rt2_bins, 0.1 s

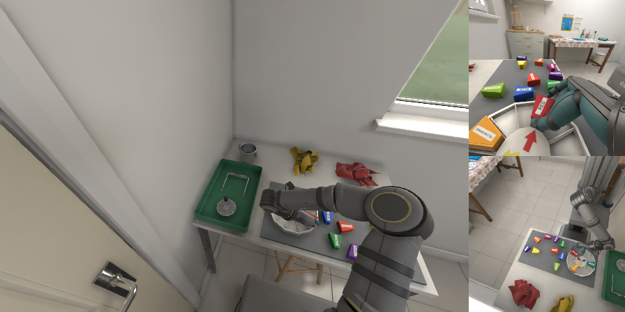R 427 4 60, 56 -33 -76, -51 -86 0, 30, tips 12 10 104, 12 67 105, 6 37 53. Base. Camera 19 182 704, 70 21 -69, 29 -96 0

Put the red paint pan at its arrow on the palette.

0 128 128 126 128 128 128 208 128 128 128 128 128 128 128 128 128 128 128 128
